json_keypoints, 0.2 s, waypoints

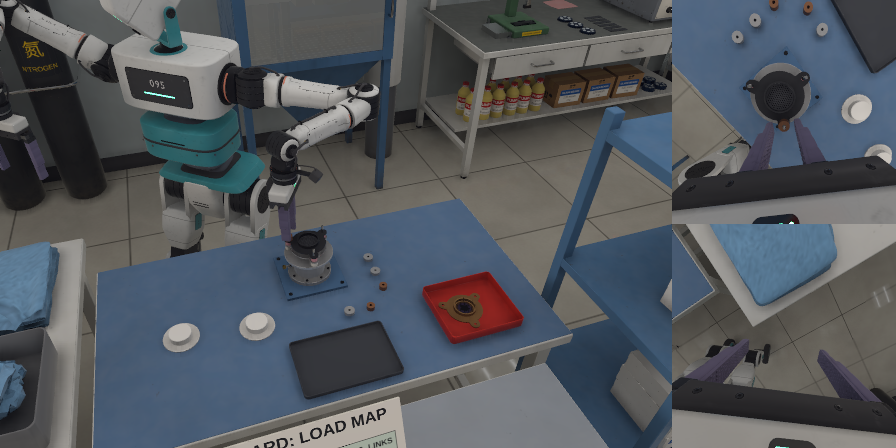R 395 -321 226, 0 0 -100, 0 -100 0, 128. L 292 443 147, 0 0 -100, 99 15 0, 38. Base. Camera 1271 948 1068, -72 -27 -63, -35 94 0
{"right": {"points": [395.0, -321.3, 346.4, 395.0, -247.3, 226.4, 395.0, -395.3, 226.3]}, "left": {"points": [292.0, 442.7, 267.3, 320.7, 447.2, 147.3, 263.5, 438.4, 147.3]}, "base": [0.0, 0.0, 0.000]}

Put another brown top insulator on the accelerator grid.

{"left": {"points": [289.2, 475.8, 288.3, 318.1, 478.6, 168.3, 260.4, 473.3, 168.3]}}
